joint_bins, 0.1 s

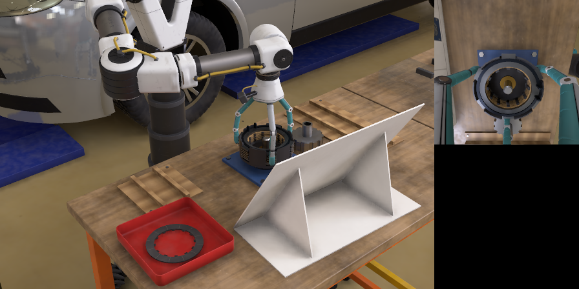R joints 75 35 -79 97 -103 93 98, 497 -76 61, 0 -1 -100, -79 61 -1, 146, tips 0 -75 200, 69 41 200, -70 42 200. Torso joints 401. Base. Camera 1372 -1108 906, -61 59 -53, 71 71 -3

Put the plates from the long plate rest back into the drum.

129 128 129 130 129 129 130 215 128 127 128 129 128 129 127 128 128 128 128 128 128
